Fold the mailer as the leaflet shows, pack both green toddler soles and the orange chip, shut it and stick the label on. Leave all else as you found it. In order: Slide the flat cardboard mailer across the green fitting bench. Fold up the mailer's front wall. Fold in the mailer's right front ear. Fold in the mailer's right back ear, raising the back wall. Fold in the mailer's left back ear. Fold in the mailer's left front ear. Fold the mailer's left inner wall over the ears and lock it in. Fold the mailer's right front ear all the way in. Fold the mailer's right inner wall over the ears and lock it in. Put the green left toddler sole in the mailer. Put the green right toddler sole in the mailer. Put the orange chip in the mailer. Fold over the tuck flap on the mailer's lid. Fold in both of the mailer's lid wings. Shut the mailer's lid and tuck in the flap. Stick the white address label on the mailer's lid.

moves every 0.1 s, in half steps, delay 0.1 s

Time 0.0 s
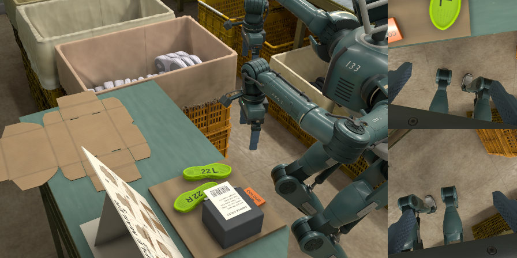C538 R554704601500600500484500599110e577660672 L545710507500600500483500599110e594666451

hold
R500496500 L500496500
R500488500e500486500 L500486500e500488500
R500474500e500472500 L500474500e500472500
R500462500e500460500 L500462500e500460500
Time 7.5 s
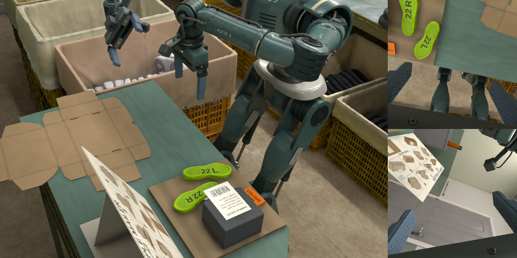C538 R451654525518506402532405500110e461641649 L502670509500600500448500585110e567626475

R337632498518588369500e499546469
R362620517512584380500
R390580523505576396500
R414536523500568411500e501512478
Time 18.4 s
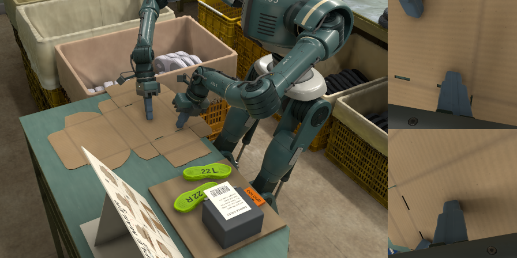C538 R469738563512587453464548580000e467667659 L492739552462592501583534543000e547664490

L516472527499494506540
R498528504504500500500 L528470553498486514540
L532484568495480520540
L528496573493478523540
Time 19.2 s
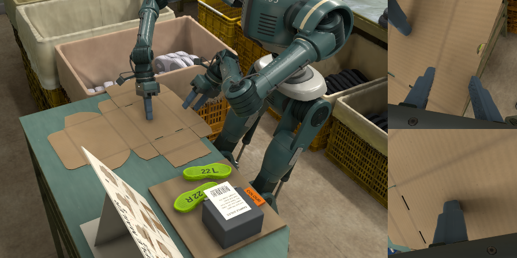C538 R469738562513587453464548580000e467667659 L502734574442580485561555557058e537677510

L465546490
L466538488
L473502492
L482466491
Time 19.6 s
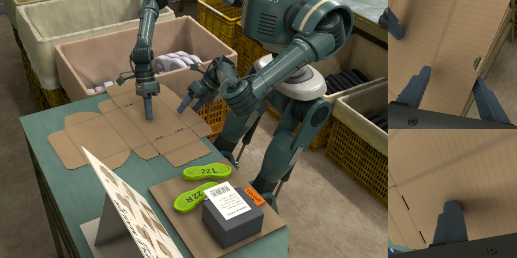C538 R469738562513587453464548580000e467667659 L496741573441579484560556558060e538679510

L479446488502502496500e491464482
L473446483506504492492e493454472
L467456480513506482500
L465466477517506473489
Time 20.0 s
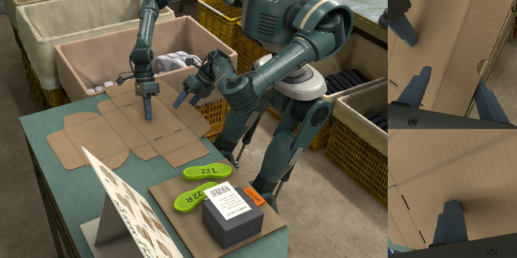C538 R468738562512587453463548580000e467667658 L492732571445583488564551558053e537671505

R506528507 L464478478521508470500
L466486479523508471492
L467494476524510474500
L464500468524508478500
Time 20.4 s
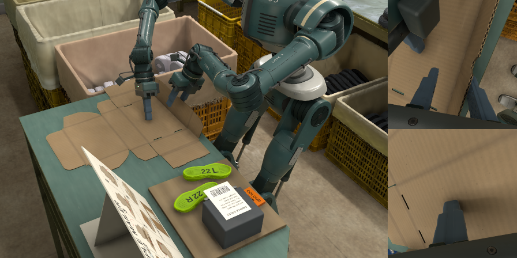C538 R468738562512587453463548580000e467667659 L486728568464593504576527559037e540666499

L461512462519504491500
L460526459511500505500
L466542460499494517500
L473548468491490524500
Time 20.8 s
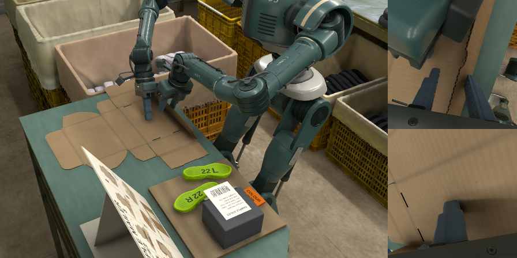C538 R468738562512587452463548580000e467667658 L479731561468593516578517560037e544669495

L483542474491492518500
L492530485
L505504498497502492500
L519478511500506482500
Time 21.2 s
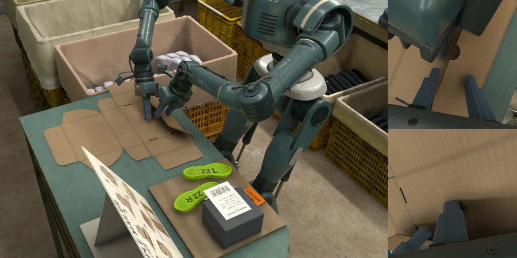C538 R467738562511587452463548580000e467667658 L478733559458590513574525562036e545670495

L528456524499504484500e480468506
L535444534494502493500e476462509
L534446531485498504500
R506524507 L516454517479494512464
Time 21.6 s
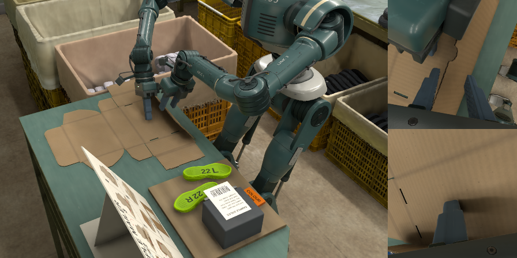C538 R468738562512588453463548580000e467667658 L484724565467594511578520560036e541663496

R506504507 L487482490483492518500
R504480511505498498540 L461514466491492520500
R495456535508492502540 L449532454496494522500
R484436563511484505540 L444532458496494522500
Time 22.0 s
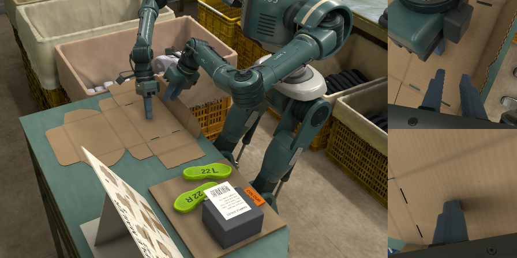C538 R468736564513588455463546580008e466665661 L480722561454589499570537561014e541664496

R479432578514480507540 L429534486492494523500
R479436583514482507540 L411538515488492521500
R487450589512486508540e517458563 L406542531489492519500
R494466597511490510540e526464572 L417542530490494517500
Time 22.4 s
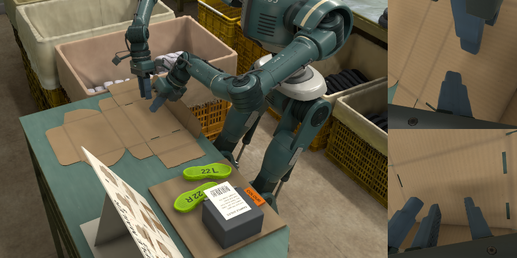C538 R464722580513593465450536579044e468655674 L464729559441580491561551561000e536669506

R502484603510496511532e536470579 L451540519492496512500
R508496605509500513500 L481540509
R510500606507502512500 L497542501
R510502606507502512500 L500538500e502512510
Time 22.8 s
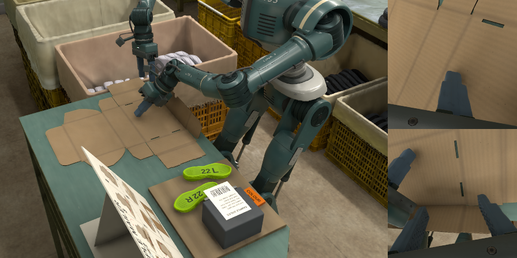C538 R465719602505596472445526579079e478650691 L455738563436576486555558560000e534674514

R507506607507502512500 L503534499
R505516597507502512500
R495544562506500512500
R487568523503500508500
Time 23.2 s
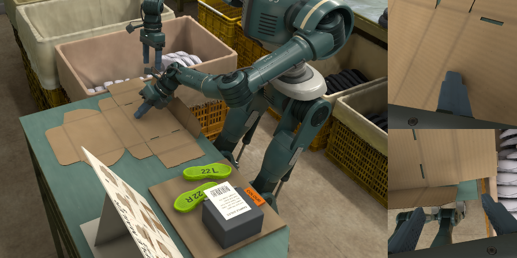C538 R467720623495597476445517581080e490647704 L455738563434574486554559560000e533674514

R472568493503500504500
R457552478504500502500
R443546462510502498500
R440546450518502491500
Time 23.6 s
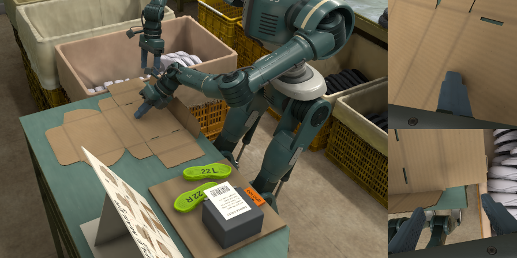C538 R461727621492596472443518580080e486649700 L455738563434574485554560559000e533674515

R462546436524500487500e421530405
R478530421523498489500
R468496418519498491500
R447494424519500491500 L503532499
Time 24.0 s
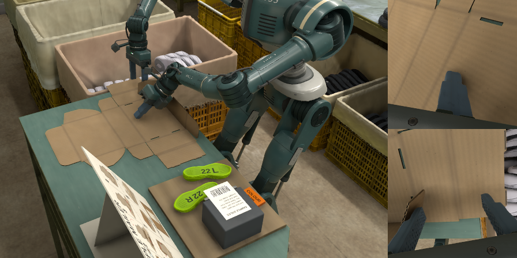C538 R453732607501599483443514581080e471654680 L455738563434574486554559559000e533674514

R428500428516500494500
R420506431512500499500
R418514435508500502500
R423516437e483508404
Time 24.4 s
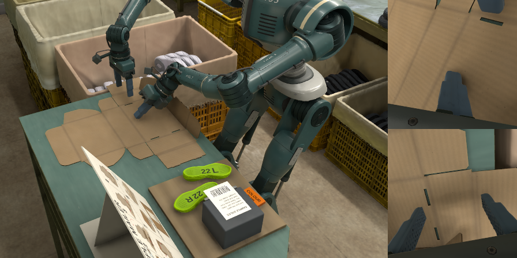C538 R439733592504600494444507582080e464657658 L455738563434574486554559559000e533674514

R451512459
R478506485
R493504501499500502500
hold
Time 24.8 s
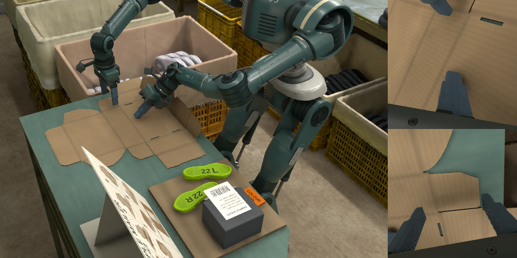C538 R431734585504600495444506582080e463658650 L455738563434574486554560559000e533674514

R497506501
R496522509500508500500
R495538515500514500500
R498536510
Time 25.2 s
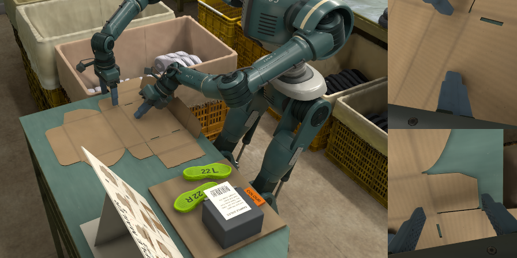C538 R431737586503600495447506584080e463659651 L455738563434574486554559559000e533674514

R502522496
R507510486
R510504478
R509494480
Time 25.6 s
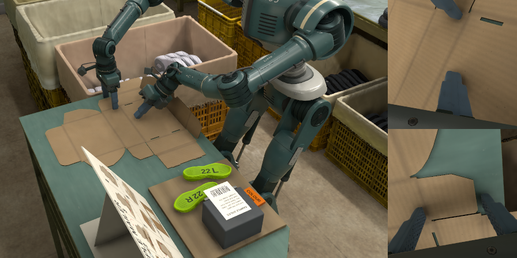C538 R431740586502600495449505586080e463661650 L455738563434574485554560559000e533674514

R504482486
R507472486
R509470482
R509472480497500496500
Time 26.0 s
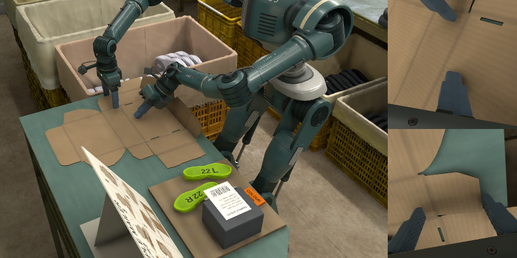C538 R432735585502600496449504586081e463658650 L455738563435574485554560559000e533674514

R510474478497500496487
R512472475
R511474472498498495476
R509484471502498492500
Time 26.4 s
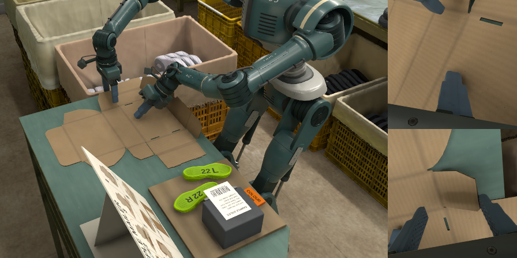C538 R433728583501600497450504586065e462656649 L455738563434574485554560559000e533674514

R504498473504498491481
R498506477505498489500
R496512476505498489482
R493516477505500489500
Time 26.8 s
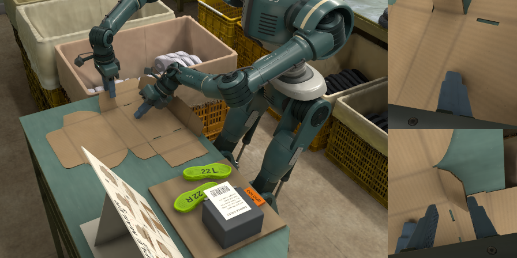C538 R432725579506600502449501586037e462655642 L455738563434574485554560559000e533674514

R495520478506500487481
R494524480506498487500
R497528479506498487480
R497530488504498491500
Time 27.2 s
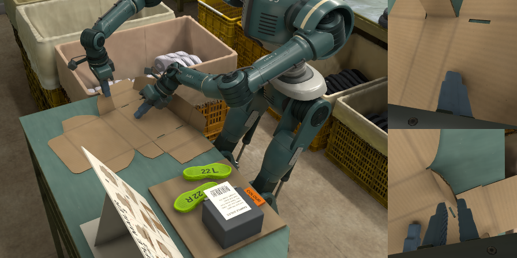C538 R429724577511599508450499587010e463655632 L455738563434574485554560559000e533674514

R503532495 L502532501
R504534500
hold
hold
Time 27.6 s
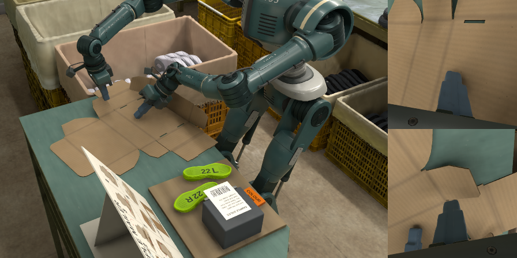C538 R430728576514599509449499586000e464657630 L455738563434574485554559560000e533674514

hold
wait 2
R496504500
R494506499
hold
